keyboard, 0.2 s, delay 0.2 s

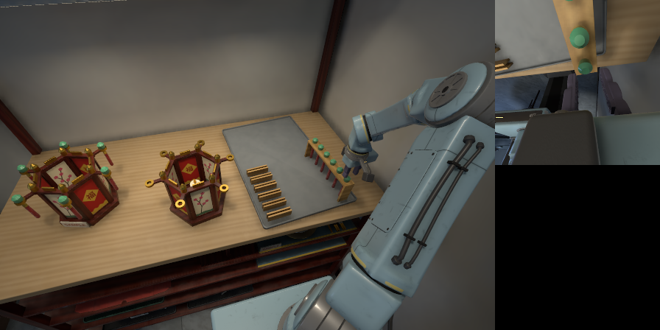R 340 606 543, 0 100 0, 95 0 32, 31. Base. Camera 748, 0 72 69, 100 0 0

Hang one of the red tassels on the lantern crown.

> a1 f3 w1
